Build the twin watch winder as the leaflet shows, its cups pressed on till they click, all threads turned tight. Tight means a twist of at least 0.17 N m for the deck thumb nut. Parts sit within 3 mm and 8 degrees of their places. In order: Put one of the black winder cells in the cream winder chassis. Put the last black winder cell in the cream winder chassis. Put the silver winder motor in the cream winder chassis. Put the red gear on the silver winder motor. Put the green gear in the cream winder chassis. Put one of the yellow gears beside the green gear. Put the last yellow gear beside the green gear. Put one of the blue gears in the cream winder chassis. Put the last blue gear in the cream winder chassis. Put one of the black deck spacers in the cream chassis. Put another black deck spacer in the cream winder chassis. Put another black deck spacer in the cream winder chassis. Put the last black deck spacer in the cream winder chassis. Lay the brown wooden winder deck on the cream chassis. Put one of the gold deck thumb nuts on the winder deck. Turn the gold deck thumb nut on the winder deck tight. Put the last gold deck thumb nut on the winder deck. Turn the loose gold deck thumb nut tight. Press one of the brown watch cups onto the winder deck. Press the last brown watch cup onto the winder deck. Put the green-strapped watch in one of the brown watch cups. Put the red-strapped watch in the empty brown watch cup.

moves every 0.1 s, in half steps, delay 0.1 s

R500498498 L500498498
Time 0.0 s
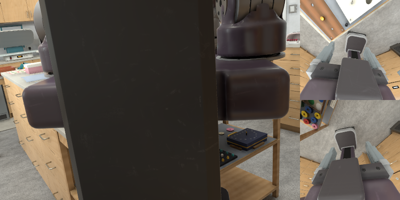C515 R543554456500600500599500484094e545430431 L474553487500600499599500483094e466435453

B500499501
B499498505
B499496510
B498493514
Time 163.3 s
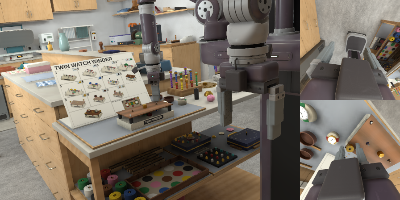C515 R502581550502600500508499400036e507454545 L544553375501600501440500580094e572435394

R502498498500392500500
R502498498498394500500
R504498501498394502500
R504498501498394502500
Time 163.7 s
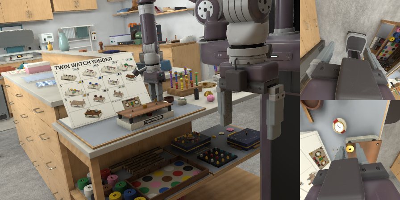C515 R502582550501600499579499439036e507454545 L544553375501600501440500580094e572435394

R502498498500394500500
R502498498500394500500
R502498498498394500500
R504498499498394500500
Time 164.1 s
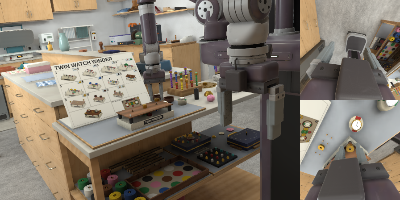C515 R502581550502600500599499516036e507454545 L544553375501600501440500580094e572435394

R504498501500394500500
R504498501500394502500
R502498498498394500500
R502498498498394500500
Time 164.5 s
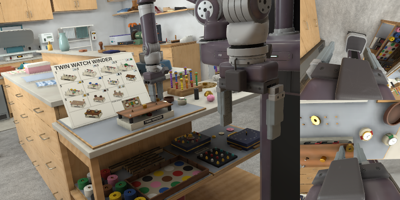C515 R502581550501600499555500583036e506454546 L544553375501600501440500580094e572435394

R504500499500394500500e493500505 Le502500500
R502500498500394500500
R502498498500394500500
R502498498500394500500
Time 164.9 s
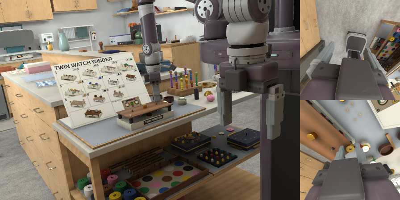C515 R502582550501600499487501599036e506454546 L544553375501600501440500580094e572435394

R502496500500392500500
R502498500500392500500
R502498500500396502500
R502498500500396502500
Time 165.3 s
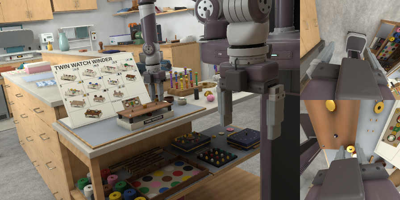C515 R502582550501600499418502558036e507454545 L544553375501600501440500580094e572435394

R502498500500394500500
R502496500500394500500
R502496498498394502500
R502498498498404502500e497500504
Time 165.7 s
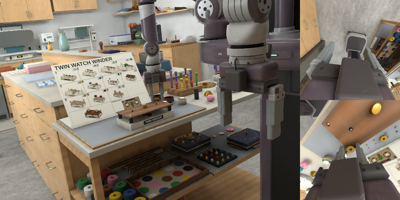C515 R502581549501600499405501470036e507454545 L544553375501600501440500580094e572435394

R502500500500440500500e500502500
R502498500500480500500e482498514
Re484498514
Re486498512
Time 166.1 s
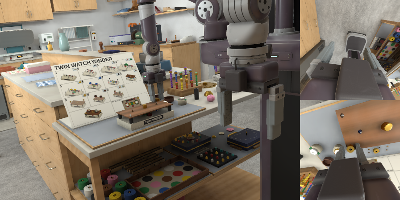C515 R502581550502600499416501445036e507454545 L544553375501600501440500580094e573435394

Re488498510
hold
hold
R500498500498502500486
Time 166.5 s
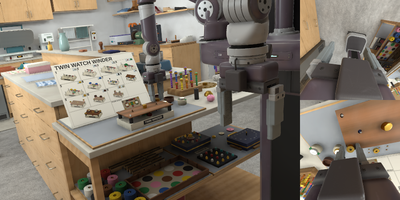C515 R502581550501600499416500445036e507454545 L544553375501600501440500580094e573435394

R498500500498510500500
R500502498498542498500
R500502498500576498500
R500502498502592498500
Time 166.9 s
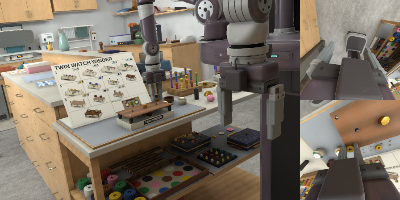C515 R501581550502600498404501473024e505454546 L544553375501600501440500580094e573435394

R502502498502596498500
R502500498502596498500
R502500498500598498500
R502500498500598498500
